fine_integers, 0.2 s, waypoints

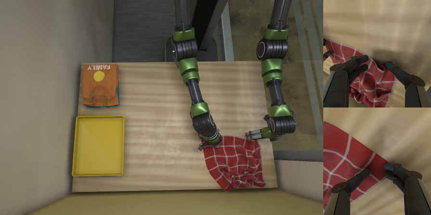R 746 -49 20, 7 7 -100, -69 -72 -10, 32, tips 0 -25 146, 12 24 147, -12 24 147. L 737 181 28, 13 -41 -90, 4 91 -41, 39, tips 0 28 146, 12 -27 147, -12 -27 147. Base. Camera 807 -305 1093, -22 2 -97, 3 100 1
74589,-4895,1962,-28308,11398,-656,3220,0,-2512,14557,1152,2411,14691,-1151,2424,14688,73686,18129,2819,228,29379,-6281,3852,0,2819,14553,1151,-2738,14668,-1152,-2749,14699,0,0,0

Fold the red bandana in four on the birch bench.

74572,-4874,1492,-28275,11367,-681,3391,0,-2519,14554,1152,2584,14777,-1151,2557,14785,73669,18048,2444,216,29392,-6336,4160,0,3105,14602,1152,-2706,14660,-1151,-2762,14694,-1,-13,2
